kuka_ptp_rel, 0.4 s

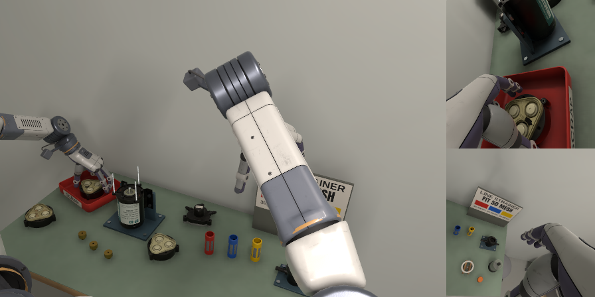R joints 104 53 -69 113 -101 98 -123, 514 -216 473, 0 0 -100, 100 0 0, 96, tips 15 -12 123, 21 106 124, 4 106 125, -13 107 122, -28 104 102. L joints 64 55 -93 42 142 -56 -93, 580 491 30, 1 0 -100, -57 82 0, 95, tips 15 8 124, 24 -101 125, 6 -102 125, -10 -40 66, -22 -39 60. Torso joints 761. Camera 13 -544 875, 66 55 -52, 67 -74 6

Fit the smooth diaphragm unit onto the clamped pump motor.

R: PTP_REL {A1 0.00, A2 0.05, A3 0.02, A4 0.03, A5 0.02, A6 -0.01, A7 -0.01}
L: PTP_REL {A1 7.62, A2 8.16, A3 -0.62, A4 15.25, A5 -7.57, A6 -0.36, A7 10.21}
L: GRIP(96.0)
L: SET_thumb({thumb_x -0.1, thumb_y 3.1, thumb_z -1.0})
L: SET_index({index_x 0.1, index_y -2.9, index_z -1.0})
L: SET_middle({middle_x 0.1, middle_y -1.4, middle_z 0.1})
